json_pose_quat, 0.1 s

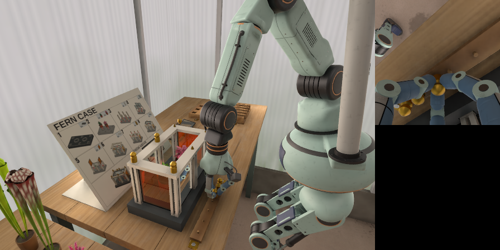R 236 369 35, 0 0 -100, 94 35 0, 8, tips 0 -11 145, 11 6 145, -11 7 145. Base. Camera 99 879 504, 37 -83 -42, -92 -40 -2
{"arm": {"position": [0.236, 0.369, 0.035], "rotation": [0.000, 0.571, 0.821, 0.000], "gripper": 0.008, "thumb": [0.000, -0.011, 0.145], "index": [0.011, 0.006, 0.145], "middle": [-0.011, 0.007, 0.145]}, "base": [0.000, 0.000, 0.000]}

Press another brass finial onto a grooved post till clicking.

{"arm": {"position": [0.236, 0.369, 0.044], "gripper": 0.047, "thumb": [0.000, 0.024, 0.116], "index": [-0.031, -0.018, 0.097], "middle": [0.031, -0.017, 0.097]}}
